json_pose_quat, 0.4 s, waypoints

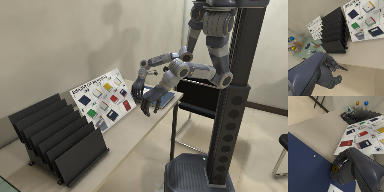R 459 -205 45, 0 0 -100, 38 92 0, 19, tips 15 29 124, 21 63 125, 4 64 125, -13 62 122, -28 64 110. L 343 301 241, 0 0 -100, -97 -26 0, 20, tips 15 -29 124, 21 -64 126, 4 -64 125, -12 -65 122, -28 -67 109. Base. Camera 296 1095 739, 9 -88 -47, -100 -10 -1
{"right": {"position": [0.459, -0.205, 0.045], "rotation": [0.001, 0.196, 0.981, 0.002], "gripper": 0.019, "thumb": [0.015, 0.029, 0.124], "index": [0.021, 0.063, 0.125], "middle": [0.004, 0.064, 0.125], "ring": [-0.013, 0.062, 0.122], "little": [-0.028, 0.064, 0.110]}, "left": {"position": [0.343, 0.301, 0.241], "rotation": [0.001, 0.794, -0.608, -0.001], "gripper": 0.020, "thumb": [0.015, -0.029, 0.124], "index": [0.021, -0.064, 0.126], "middle": [0.004, -0.064, 0.125], "ring": [-0.012, -0.065, 0.122], "little": [-0.028, -0.067, 0.109]}, "base": [0.000, 0.000, 0.000]}

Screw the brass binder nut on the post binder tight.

{"right": {"position": [0.459, -0.204, 0.044], "rotation": [0.002, 0.474, 0.880, -0.002], "gripper": 0.002, "thumb": [0.017, 0.046, 0.119], "index": [0.021, 0.057, 0.123], "middle": [0.004, 0.059, 0.123], "ring": [-0.013, 0.060, 0.122], "little": [-0.028, 0.061, 0.110]}, "left": {"gripper": 0.019, "thumb": [0.015, -0.030, 0.124], "index": [0.021, -0.065, 0.126]}}
